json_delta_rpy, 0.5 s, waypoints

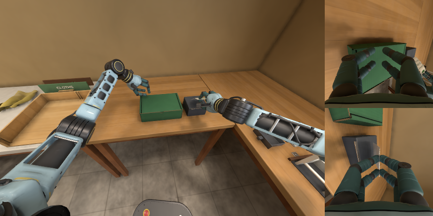R 581 -175 161, 85 18 -50, 49 10 87, 0, tips 19 -4 130, 19 7 131, -19 7 130, -19 -5 130. L 672 148 129, 32 -52 -79, 17 -79 59, 14, tips 18 15 131, 19 -15 131, -19 -15 131, -19 15 131. Base. Head 4 45. Camera 135 6 527, 70 6 -71, 8 -100 0

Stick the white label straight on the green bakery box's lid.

{"right": {"position": {"x": 22.9, "y": 198.1, "z": 17.0}, "rotation": {"roll": 0.0, "pitch": -0.9, "yaw": -0.2}, "thumb": {"thumb_x": 0.0, "thumb_y": 8.8, "thumb_z": -4.1}, "index": {"index_x": 0.0, "index_y": -16.0, "index_z": -8.0}, "middle": {"middle_x": 0.0, "middle_y": -14.7, "middle_z": -7.1}, "ring": {"ring_x": 0.0, "ring_y": 11.5, "ring_z": -5.8}}, "left": {"position": {"x": 0.0, "y": 0.4, "z": -0.1}, "rotation": {"roll": -0.1, "pitch": 0.0, "yaw": 0.0}, "thumb": {"thumb_x": 0.0, "thumb_y": 0.3, "thumb_z": 0.0}, "index": {"index_x": 0.0, "index_y": -0.5, "index_z": 0.8}, "middle": {"middle_x": 0.0, "middle_y": 0.1, "middle_z": 0.0}, "ring": {"ring_x": 0.0, "ring_y": -0.5, "ring_z": -0.2}}, "base": {"forward": 0.1, "left": -0.1, "turn_left": 0.0}}
